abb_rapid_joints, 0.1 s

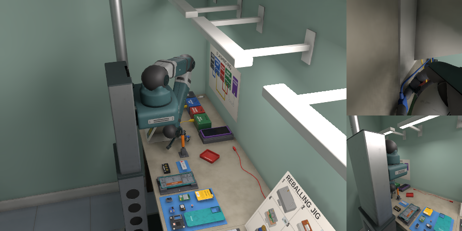R joints -53 94 127 -99 -61, 265 232 3, 73 9 -68, -12 99 0, 5, tips 19 32 106, 18 60 109, 6 45 63. Torso joints 826. Base. Camera -139 -1260 1095, 18 83 -52, 97 -23 -3
MoveAbsJ [-52.7,94.4,127.0,-98.5,-61.0], vmax, fine, tool0;
g_MoveTo 5.1;
Set_thumb [18.6,32.5,106.1];
Set_index [18.5,60.2,108.6];
Set_middle [6.3,44.9,63.0];
Set_torso [826.3];
Set_base [0.0,0.0,0.0];

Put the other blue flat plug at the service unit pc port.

MoveAbsJ [-52.7,94.7,126.7,-98.7,-60.9], vmax, fine, tool0;
g_MoveTo 0.0;
Set_thumb [18.5,34.1,104.8];
Set_index [19.6,53.3,105.5];
Set_middle [6.4,44.9,63.0];
